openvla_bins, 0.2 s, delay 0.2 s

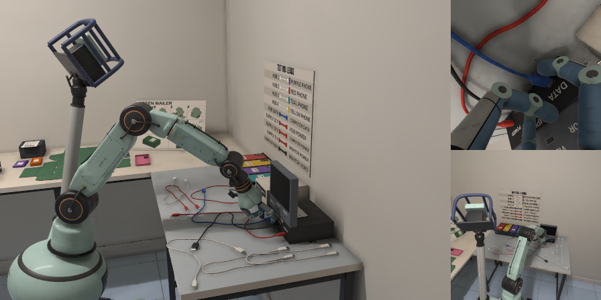R 132 256 1482, 44 82 37, 86 -50 9, 52, tips 0 28 102, 26 10 141, -36 29 144. Base. Camera 710, -2 -95 -30

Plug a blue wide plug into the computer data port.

128 128 128 128 128 128 106 128 128 128 128 128 128 125 133 127 128 128 128
